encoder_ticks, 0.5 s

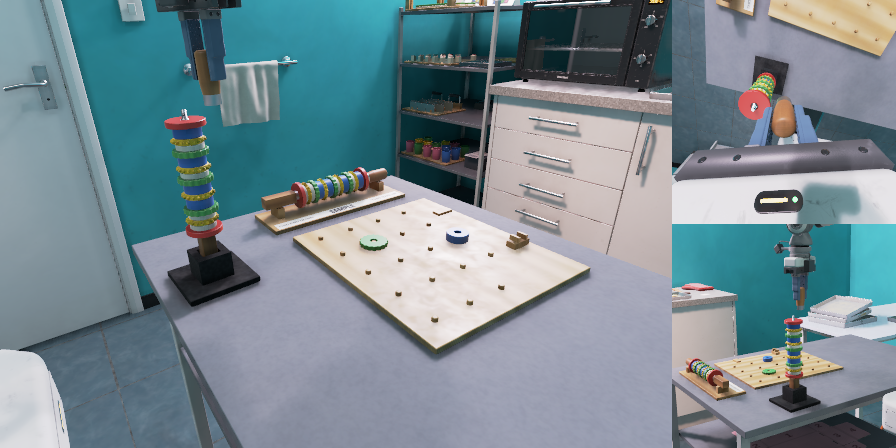R joints -36 9 96 0 75 -163, 442 273 340, 1 0 -100, 32 -95 0, 27. Torso joints 443. Base. Camera 227 -328 389, 51 75 -42, 81 -58 -4
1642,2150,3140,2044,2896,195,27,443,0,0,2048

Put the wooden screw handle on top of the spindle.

1563,2141,3153,2050,2893,209,0,443,0,0,2048
